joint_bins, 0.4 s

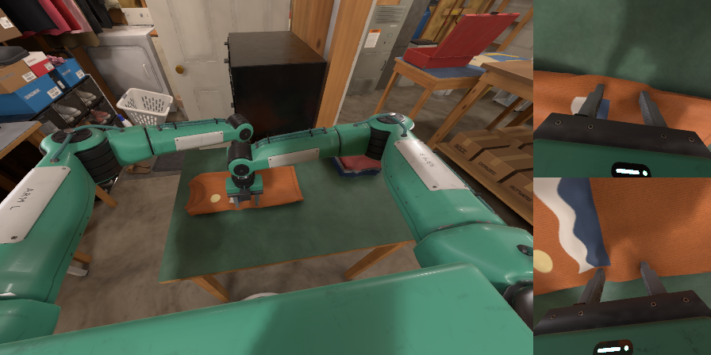R joints 84 19 -98 107 82 -82 89, 484 5 16, -1 1 -100, -1 -100 -1, 57. L joints 87 13 -100 79 89 -79 -115, 635 0 16, 1 0 -100, -2 -100 0, 57. Torso joints 561. Base. Head -9 49. Camera 132 -12 550, 65 -10 -75, -15 -99 0

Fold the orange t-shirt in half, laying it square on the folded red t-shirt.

129 127 128 127 128 127 129 122 128 128 128 128 128 128 128 121 128 128 128 128 128 128
